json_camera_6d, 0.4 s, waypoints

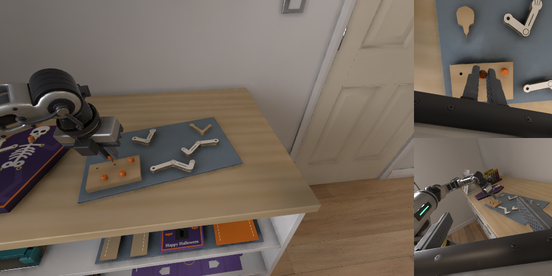R 301 -58 211, -97 -10 23, 25 -52 82, 110. L -241 39 495, -2 52 86, 100 -3 4, 13. Camera 401, 0 -78 -63
{"right": {"position": [0.301, -0.058, 0.211], "rotation": [-0.040, -0.850, -0.526, 0.250, -0.518, 0.818], "gripper": 0.110}, "left": {"position": [-0.241, 0.039, 0.495], "rotation": [-0.048, -0.855, 0.517, 0.999, -0.031, 0.040], "gripper": 0.013}}

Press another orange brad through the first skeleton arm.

{"right": {"position": [0.301, -0.058, 0.211], "rotation": [-0.040, -0.850, -0.526, 0.252, -0.518, 0.818], "gripper": 0.110}, "left": {"position": [-0.309, 0.009, 0.491], "rotation": [-0.167, -0.846, 0.506, 0.984, -0.111, 0.140], "gripper": 0.000}}
